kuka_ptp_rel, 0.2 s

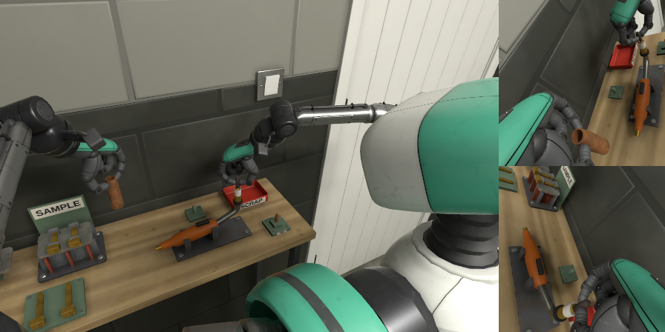R joints 110 24 -93 97 81 -60 34, 519 68 153, 0 -2 -100, 73 68 -1, 0, tips 17 35 106, 20 55 108, 6 44 63, -10 41 57, -21 41 51. L joints -49 108 75 87 118 -74 -30, 528 350 242, 0 0 -100, -70 72 0, 8, tips 17 -31 108, 18 -63 109, 6 -45 63, -10 -43 56, -22 -42 51. Torso joints 226. Base. Camera -53 342 639, 73 -39 -56, -47 -88 1

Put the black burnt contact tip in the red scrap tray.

R: PTP_REL {A1 -4.66, A2 -1.00, A3 4.64, A4 -7.47, A5 13.84, A6 -1.05, A7 -31.37}
R: SET_middle({middle_x 0.0, middle_y 1.0, middle_z -0.5})
R: SET_ring({ring_x -1.0, ring_y 1.7, ring_z -0.7})
L: PTP_REL {A1 -0.10, A2 0.09, A3 -0.05, A4 -0.07, A5 0.01, A6 0.10, A7 -0.02}
L: GRIP(0.0)
